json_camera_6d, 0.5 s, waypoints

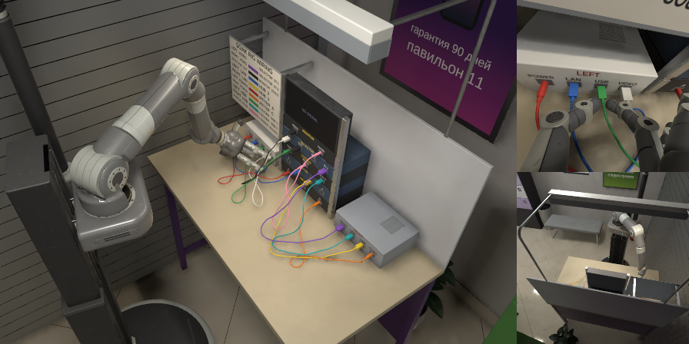R -17 -89 1978, 72 26 65, 48 49 -73, 8, tips 0 -17 176, 30 125 157, 0 15 178, -30 122 160. Camera 1338, 0 -73 -69
{"arm": {"position": [-0.017, -0.089, 1.978], "rotation": [0.505, -0.832, -0.232, 0.478, 0.493, -0.727], "gripper": 0.008, "thumb": [0.000, -0.017, 0.176], "index": [0.030, 0.125, 0.157], "middle": [0.000, 0.015, 0.178], "ring": [-0.030, 0.122, 0.160]}}

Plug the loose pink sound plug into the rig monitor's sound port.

{"arm": {"position": [-0.016, -0.093, 1.981], "rotation": [0.505, -0.831, -0.233, 0.478, 0.493, -0.727], "gripper": 0.000, "thumb": [0.000, -0.009, 0.174], "index": [0.030, 0.120, 0.161], "middle": [0.000, 0.005, 0.176], "ring": [-0.030, 0.120, 0.160]}}
